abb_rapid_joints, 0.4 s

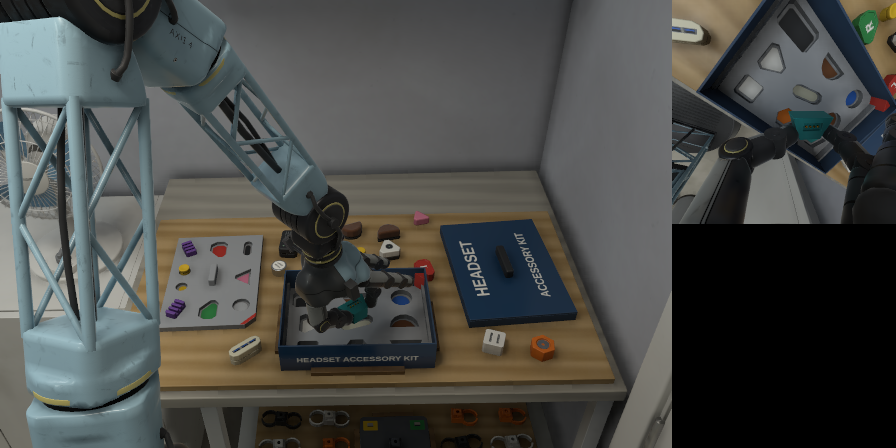R joints 8 23 -31 134 26 17 3, 459 -308 109, 10 -17 -98, 44 -87 20, 32, tips 0 7 167, 30 126 156, 0 62 178, -30 126 155. Torso joints 535. Base. Camera -302 -151 943, 77 -15 -63, -22 -98 -3
MoveAbsJ [7.6,23.4,-31.2,133.8,26.3,16.9,2.8], vmax, fine, tool0;
g_MoveTo 32.0;
Set_thumb [0.0,6.7,166.8];
Set_index [30.3,126.0,155.5];
Set_middle [0.0,62.0,178.4];
Set_ring [-30.3,126.4,155.3];
Set_torso [534.6];
Set_base [0.0,0.0,0.0];

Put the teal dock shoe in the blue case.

MoveAbsJ [-3.2,35.0,-47.7,129.3,32.8,20.0,30.2], vmax, fine, tool0;
g_MoveTo 17.2;
Set_thumb [0.0,9.4,165.2];
Set_index [30.3,125.8,155.7];
Set_middle [0.0,53.0,178.7];
Set_base [0.1,0.0,0.0];
